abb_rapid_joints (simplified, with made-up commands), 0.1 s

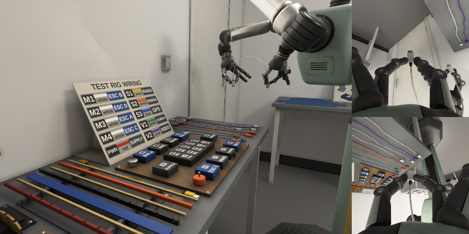R joints 114 -8 -134 53 -75 79 -103, 537 20 241, -49 20 -85, -40 -92 1, 10, tips 0 -15 145, 23 102 129, 0 14 144, -23 102 129. L joints 132 -5 -99 133 -68 -6 113, 369 -82 241, 49 -18 -85, 44 90 6, 10, tips 0 16 146, 23 -103 129, 0 -12 144, -23 -103 129. Torso joints 722. Base. Camera -311 1091 317, 77 -60 -21, -61 -79 0
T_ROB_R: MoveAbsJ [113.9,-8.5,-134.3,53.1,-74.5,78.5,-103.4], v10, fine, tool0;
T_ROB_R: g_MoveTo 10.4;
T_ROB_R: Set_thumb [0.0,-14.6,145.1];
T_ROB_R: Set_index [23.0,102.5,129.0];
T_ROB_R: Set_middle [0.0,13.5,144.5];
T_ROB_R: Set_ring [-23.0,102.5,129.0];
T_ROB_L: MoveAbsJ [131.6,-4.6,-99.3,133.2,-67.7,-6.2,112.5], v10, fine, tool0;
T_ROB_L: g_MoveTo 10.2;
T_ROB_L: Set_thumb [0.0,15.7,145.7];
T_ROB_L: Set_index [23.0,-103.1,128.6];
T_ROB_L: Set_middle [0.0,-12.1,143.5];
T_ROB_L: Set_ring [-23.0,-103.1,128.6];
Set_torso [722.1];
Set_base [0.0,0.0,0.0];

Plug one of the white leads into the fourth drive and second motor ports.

T_ROB_R: MoveAbsJ [114.0,-8.6,-134.5,53.0,-74.5,78.7,-103.3], v10, fine, tool0;
T_ROB_R: g_MoveTo 0.0;
T_ROB_R: Set_thumb [0.0,-0.8,139.5];
T_ROB_R: Set_index [23.0,103.1,129.0];
T_ROB_R: Set_middle [0.0,-4.7,135.5];
T_ROB_R: Set_ring [-23.0,103.1,129.0];
T_ROB_L: MoveAbsJ [131.6,-4.5,-99.4,133.3,-67.7,-6.2,112.5], v10, fine, tool0;
T_ROB_L: g_MoveTo 0.0;
T_ROB_L: Set_thumb [0.0,1.7,140.4];
T_ROB_L: Set_index [23.0,-103.1,128.7];
T_ROB_L: Set_middle [0.0,5.8,134.6];
T_ROB_L: Set_ring [-23.0,-103.1,128.7];
Set_base [0.0,1.4,0.3];
